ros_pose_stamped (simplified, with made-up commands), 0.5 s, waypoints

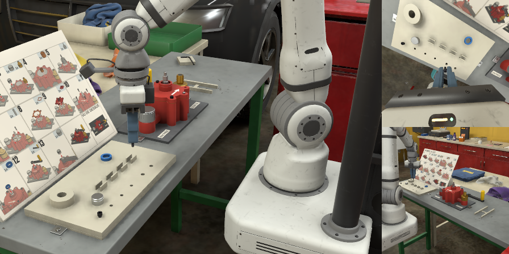R 370 217 99, 1 2 -100, 53 -84 -2, 8. Camera -95 989 558, 35 -83 -44, -92 -40 1
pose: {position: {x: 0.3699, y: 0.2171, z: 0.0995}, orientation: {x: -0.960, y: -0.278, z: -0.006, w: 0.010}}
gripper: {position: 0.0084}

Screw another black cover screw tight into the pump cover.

pose: {position: {x: 0.3882, y: 0.0677, z: 0.1165}, orientation: {x: -0.797, y: -0.604, z: -0.002, w: 0.005}}
gripper: {position: 0.0000}
